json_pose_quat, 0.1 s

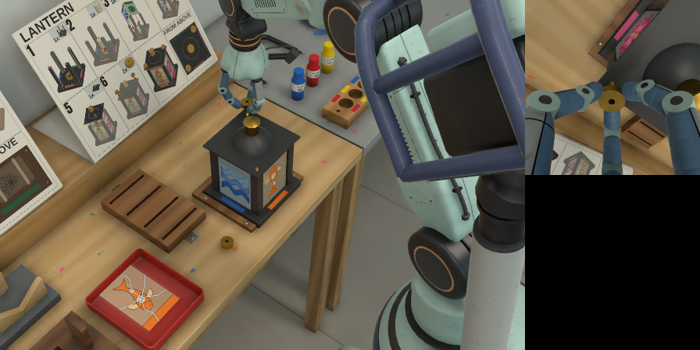R 421 -293 188, 0 -1 -100, 14 99 -1, 20, tips 0 -19 146, 16 9 146, -15 8 146. Base. Camera 59 656 1099, 22 -63 -74, -94 -33 0
{"arm": {"position": [0.421, -0.293, 0.188], "rotation": [0.000, -0.069, -0.998, 0.003], "gripper": 0.020, "thumb": [0.000, -0.019, 0.146], "index": [0.016, 0.009, 0.146], "middle": [-0.015, 0.008, 0.146]}, "base": [0.000, 0.000, 0.000]}

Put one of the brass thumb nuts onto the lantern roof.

{"arm": {"position": [0.421, -0.293, 0.174], "rotation": [0.000, -0.064, -0.998, 0.003], "gripper": 0.005, "thumb": [0.000, -0.002, 0.138], "index": [-0.002, -0.003, 0.136], "middle": [0.003, -0.006, 0.134]}}
